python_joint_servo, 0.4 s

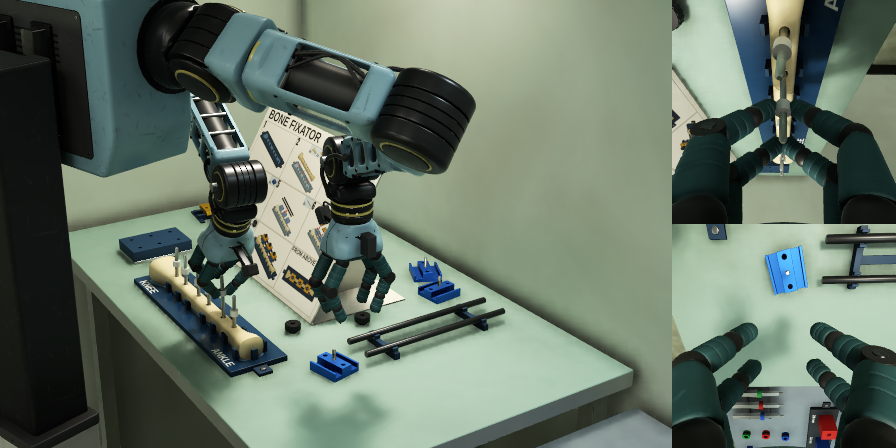R joints 42 83 -83 136 -125 68 -102, 273 -278 141, 0 0 -100, 95 -31 0, 43, tips 19 -29 131, 19 30 132, -19 29 131, -19 -29 131. L joints 72 -10 -122 93 -110 90 -85, 267 -1 94, 14 42 -90, -95 31 0, 7, tips 18 11 130, 19 -12 131, -19 -7 128, -19 5 128. Torso joints 907. Base. Camera -747 -1120 795, 71 60 -37, 65 -76 0
right.servo_j([0.734, 1.445, -1.440, 2.382, -2.180, 1.187, -1.774])
right.gripper.move(0.043)
right.move_thumb(0.019, -0.029, 0.131)
right.move_index(0.019, 0.030, 0.132)
right.move_middle(-0.019, 0.029, 0.131)
right.move_ring(-0.019, -0.029, 0.131)
left.servo_j([1.248, -0.173, -2.132, 1.623, -1.916, 1.564, -1.485])
left.gripper.move(0.007)
left.move_thumb(0.018, 0.011, 0.130)
left.move_index(0.019, -0.012, 0.131)
left.move_middle(-0.019, -0.007, 0.128)
left.move_ring(-0.019, 0.005, 0.128)
torso.move(0.907)
base.move(0.000, 0.000, 0.000)

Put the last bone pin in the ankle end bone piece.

left.servo_j([1.251, -0.169, -2.133, 1.629, -1.916, 1.563, -1.484])
left.gripper.move(0.000)
left.move_thumb(0.018, -0.001, 0.126)
left.move_index(0.019, 0.006, 0.122)
left.move_middle(-0.019, 0.004, 0.123)
left.move_ring(-0.019, -0.007, 0.122)
